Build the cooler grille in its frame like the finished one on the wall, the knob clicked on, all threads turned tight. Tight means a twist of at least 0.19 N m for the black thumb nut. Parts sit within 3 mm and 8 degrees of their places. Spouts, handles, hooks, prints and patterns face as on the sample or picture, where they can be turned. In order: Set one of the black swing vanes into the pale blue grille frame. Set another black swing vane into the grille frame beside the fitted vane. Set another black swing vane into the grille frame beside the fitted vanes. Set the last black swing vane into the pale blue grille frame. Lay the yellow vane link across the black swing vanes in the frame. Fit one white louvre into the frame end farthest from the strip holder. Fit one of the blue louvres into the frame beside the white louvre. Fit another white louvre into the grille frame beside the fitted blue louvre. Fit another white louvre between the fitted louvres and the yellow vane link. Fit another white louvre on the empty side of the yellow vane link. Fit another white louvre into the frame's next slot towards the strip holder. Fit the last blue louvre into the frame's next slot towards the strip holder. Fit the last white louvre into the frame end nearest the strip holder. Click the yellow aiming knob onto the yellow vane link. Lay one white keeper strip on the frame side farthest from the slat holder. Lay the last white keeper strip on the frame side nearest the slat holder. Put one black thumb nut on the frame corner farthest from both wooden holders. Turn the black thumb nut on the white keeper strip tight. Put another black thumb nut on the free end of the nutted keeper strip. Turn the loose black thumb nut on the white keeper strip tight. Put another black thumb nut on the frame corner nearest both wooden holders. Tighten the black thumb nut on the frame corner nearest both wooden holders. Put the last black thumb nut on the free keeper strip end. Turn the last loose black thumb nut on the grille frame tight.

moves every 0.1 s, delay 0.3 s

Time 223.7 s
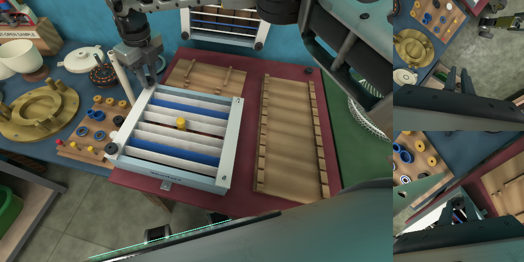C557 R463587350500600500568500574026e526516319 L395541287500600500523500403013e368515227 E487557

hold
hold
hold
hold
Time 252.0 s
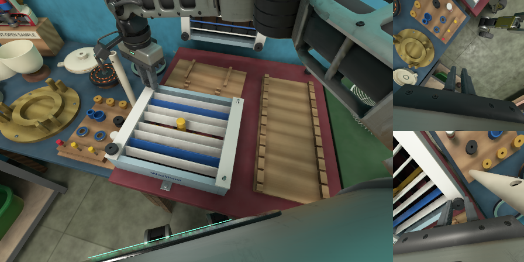C557 R463589350500600500419500559026e527521320 L395541287500600500523500403013e368515227 E487557

R501500500500520500500
R501500500500539500500
R501500500500548500500e499495500
R501500499500549500500
R501500499500549500500
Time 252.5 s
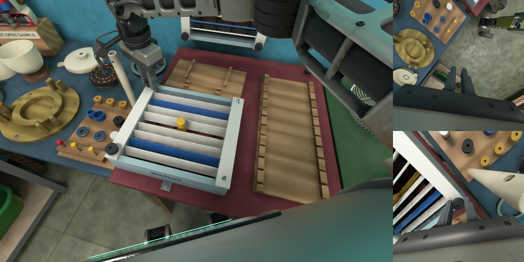C557 R463589350500600500432500573026e527521320 L395541287500600500523500403013e368515227 E487557

R501500499500549500500
R501500499500549500500
R501500499500549500500
R501500499500549500500
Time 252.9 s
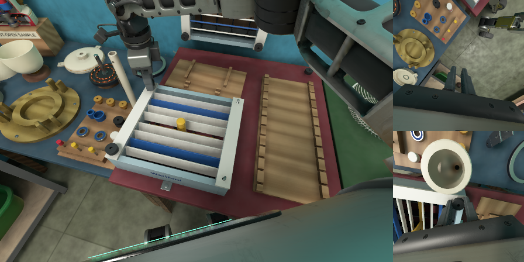C557 R463589350500600500494500600026e527520320 L395541287500600500523500403013e369515227 E487557

R501500499499549500500
R501500499499549500500
R501500499499545500500e498494499
R501500499499529500500
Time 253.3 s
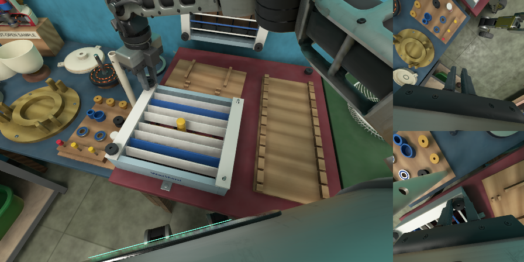C557 R463589350500600500560500580026e527519320 L395541287500600500523500403013e369515227 E487557

R501500499499512500500
hold
hold
R501500499499501500511
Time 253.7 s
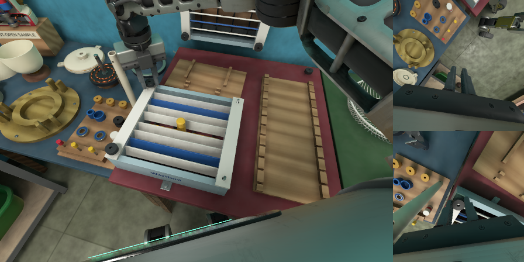C557 R463589351500600500591500541026e526517319 L395541287500600500523500403013e369515227 E487557

hold
hold
hold
R499500500500497500500
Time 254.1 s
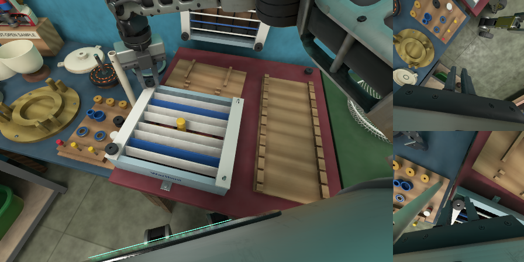C557 R463589350500600500592500540037e526517319 L395541287500600500523500403013e368515227 E487557

R499500500500481500500
R500500500500463500500
R500500500500454500500
R500500500500452500500
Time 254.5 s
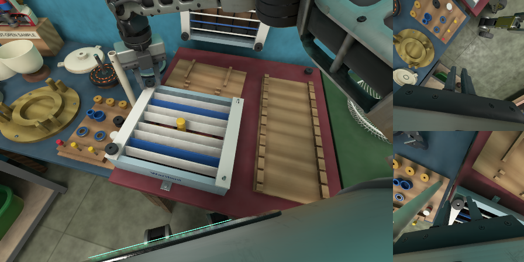C557 R463589350500600500590500544037e526517319 L395541287500600500523500403013e368515227 E487557

R500500500500452500500
R501500500500452501500
R500501500500453501500
R500500500500453500500
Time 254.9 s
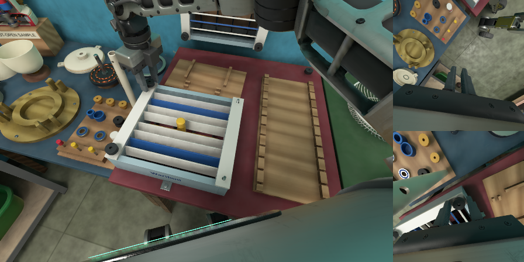C557 R463589350500600499544501590037e526519319 L395541287500600500523500403013e368515227 E487557

R500500500500452500500
R499500500500452500500
R500500500500452500500
R500500499500455500463
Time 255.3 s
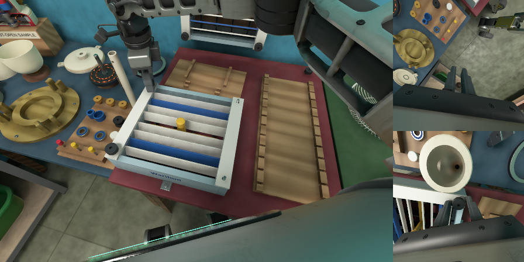C557 R463589350500600499477501597037e527520320 L395541287500600500523500403013e368515227 E487557

R500500500500472501500
hold
R501500500500498500500
R501500500500500500500
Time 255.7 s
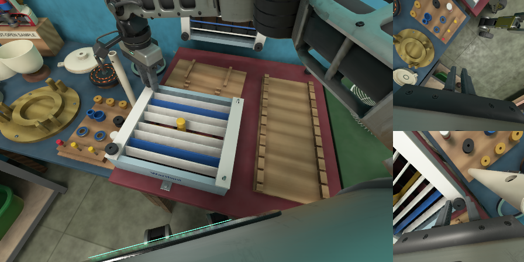C557 R463589350500600500422500563027e527521320 L395541287500600500523500403013e368515227 E487557

hold
hold
hold
hold
R501500500500520500500
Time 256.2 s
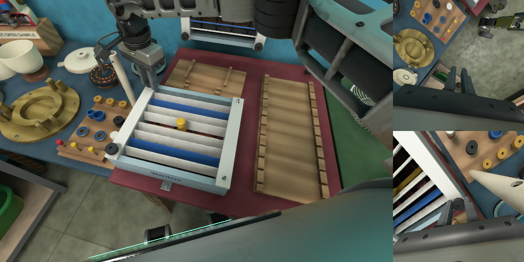C557 R463589350500600500420500560026e527522320 L395541287500600500523500403013e368515227 E487557

R501500500500539500500
R501500500500548500500e499495500
R501500500500549500500
R501500500500549500500
R501500499500549500500
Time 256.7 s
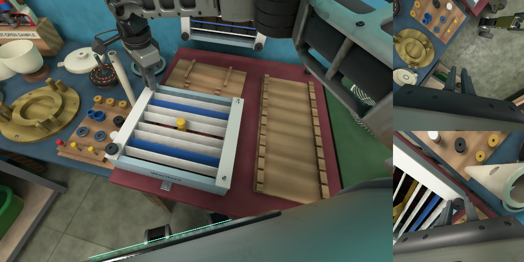C557 R463589350500600500445500584026e527521320 L395541287500600500523500403013e369515227 E487557

R501500499500549500500
R501500499500549500500
R501500499500550500500
R501500499499548500500
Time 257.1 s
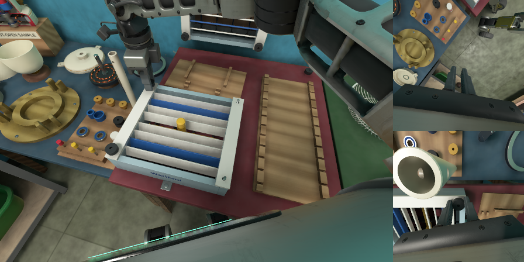C557 R463589350500600500512500599026e527520320 L395541287500600500523500403013e369515227 E487557

R500500500500486500500
hold
hold
hold
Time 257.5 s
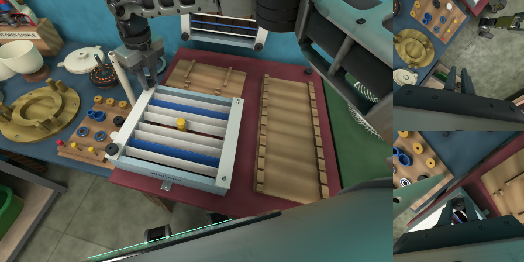C557 R463589351500600500565500576026e527519320 L395541287500600500523500403013e368515227 E487557

hold
R500500500500510500500
R500500500500520500500
R500500500500517500500
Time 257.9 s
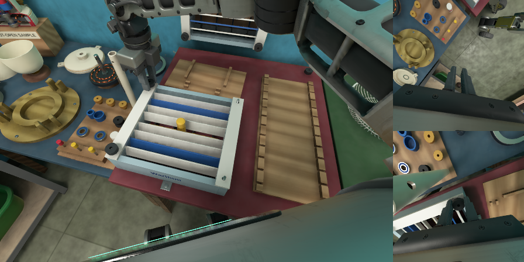C557 R463589351500600500542500591026e527520320 L395541287500600500523500403013e368515227 E487557

R500500500500508500500
hold
hold
R500500500500502500511
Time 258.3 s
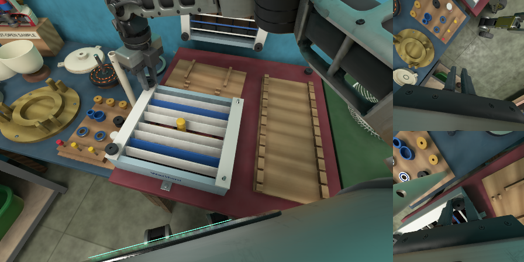C557 R463589351500600500556500583026e527519320 L395541287500600500523500403013e368515227 E487557

hold
R500500500500502500500
hold
hold
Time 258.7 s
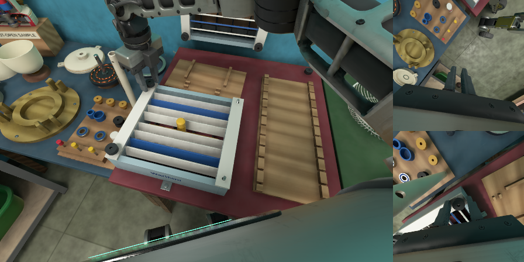C557 R463589351500600500557500582037e527519320 L395541287500600500523500403013e368515227 E487557

hold
hold
R500492500500500500505
R503485500500499500500
R518483504500494499500
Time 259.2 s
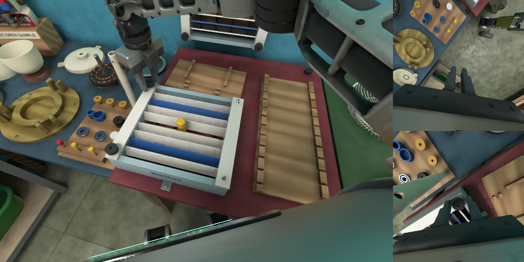C557 R463589351500600500559500581037e527519320 L395541287500600500523500403013e368515227 E487557

R535487509500489497500
R548492513501485496500
R553497514501482496500
R555500514501481496500
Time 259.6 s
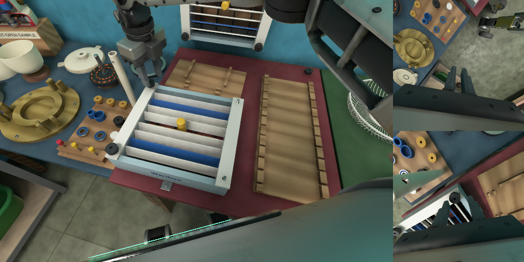C557 R468584352501600500554499584042e530516320 L395541287500600500523500403013e369515227 E487557

R556501514500482495500
R556500515500482495500e538492498
R556500515501482495500e538493496
R555500514501482495500
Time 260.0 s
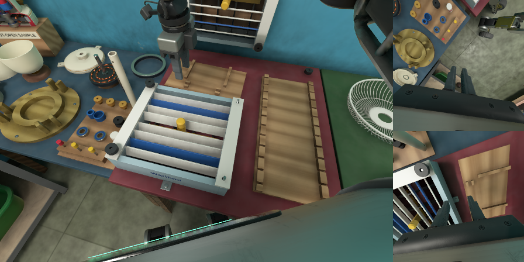C557 R490583357506600503530495595042e547513323 L395541287500600500523500403013e368515227 E487557

R555500514501482495500
R555500515501482495500
R555500515500482495500
R555500515500482495500
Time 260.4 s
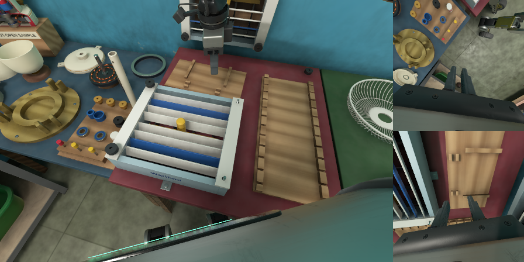C557 R514583364512599507504493600042e564511321 L395541287500600500523500403013e368515227 E487557

R555500515501482495500
R555500515501481496500e529498486
R555500515501481496500e527500486
R555500515501482495500
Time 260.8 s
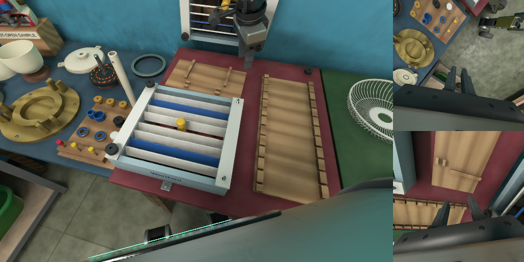C557 R537583370516598511477493597042e578511317 L395541287500600500523500403013e368515227 E487557

R555500515501482495500
R555500515501482495500
R554500515501482495500
R554501515501481495500
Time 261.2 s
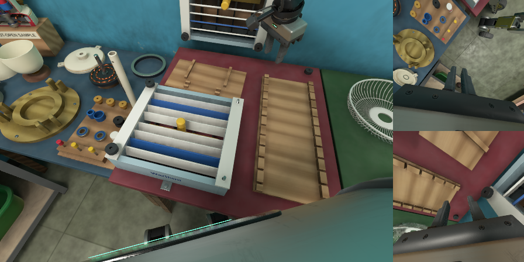C557 R561583376519597517451494587042e591512311 L395541287500600500523500403013e368515227 E487557

R554502515501481495500
R552507515501482496500
R547513513501484496500
R533519509501489497500
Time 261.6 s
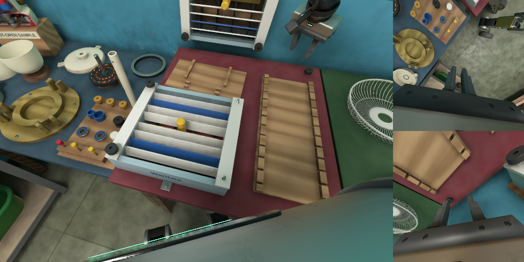C557 R584583383519595524429497571042e599515305 L395541287500600500523500403013e368515227 E487557

R517521505500494498500e497505503
R505520502e496504503
R501517501
R500515500
